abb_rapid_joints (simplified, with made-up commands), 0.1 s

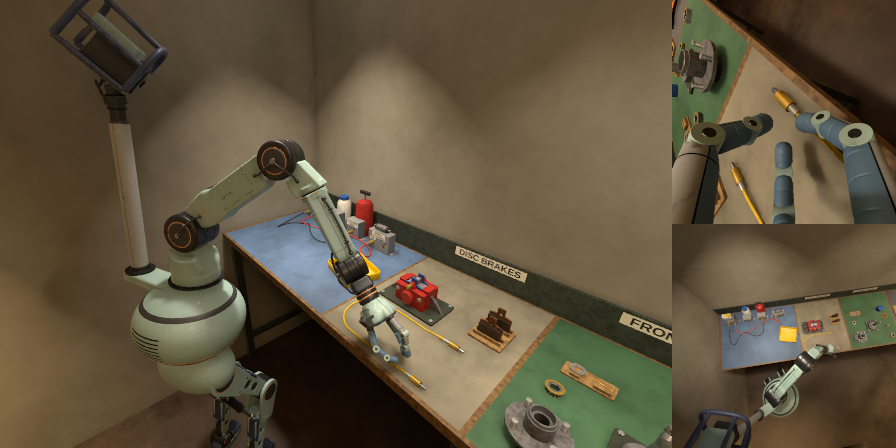R joints 78 46 104 61 -23 152, -2 -666 904, -29 -69 -66, 26 61 -75, 26, tips 0 -20 146, 18 10 147, -18 10 147. Torso joints 281. Base. Camera -609 -787 1534, 82 41 -41, 45 -89 0
MoveAbsJ [78.3,45.7,103.6,60.8,-23.0,151.6], v10, fine, tool0;
g_MoveTo 25.5;
Set_thumb [0.0,-20.5,146.1];
Set_index [18.0,10.4,146.7];
Set_middle [-18.3,10.2,146.6];
Set_torso [281.0];
Set_base [0.0,0.0,0.0];

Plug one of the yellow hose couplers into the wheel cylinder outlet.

MoveAbsJ [78.3,46.2,103.1,60.6,-23.3,151.8], v50, fine, tool0;
g_MoveTo 25.4;
Set_thumb [0.0,-19.7,146.3];
Set_index [17.2,10.6,146.8];
Set_middle [-17.6,10.0,146.7];
